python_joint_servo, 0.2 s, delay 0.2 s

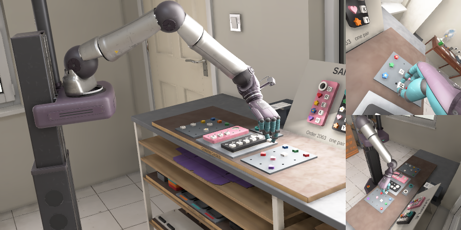R joints 25 68 31 74 94 -56 -63, 660 -162 71, 0 0 -100, 34 -94 0, 5, tips 15 32 124, 15 61 125, 7 45 63, -10 42 57, -22 41 51. Torso joints 831. Base. Camera 145 -1604 639, 12 95 -29, 98 -16 -10
arm.servo_j([0.428, 1.195, 0.533, 1.297, 1.637, -0.974, -1.098])
arm.gripper.move(0.005)
arm.move_thumb(0.015, 0.032, 0.124)
arm.move_index(0.015, 0.061, 0.125)
arm.move_middle(0.007, 0.045, 0.063)
arm.move_ring(-0.010, 0.042, 0.057)
arm.move_little(-0.022, 0.041, 0.051)
torso.move(0.831)
base.move(0.000, 0.000, 0.000)

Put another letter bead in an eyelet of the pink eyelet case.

arm.servo_j([0.317, 1.114, 0.579, 1.496, 1.636, -1.075, -0.878])
arm.gripper.move(0.000)
arm.move_thumb(0.016, 0.042, 0.122)
arm.move_index(0.017, 0.052, 0.123)
arm.move_ring(-0.010, 0.044, 0.056)
arm.move_little(-0.022, 0.042, 0.050)
torso.move(0.832)
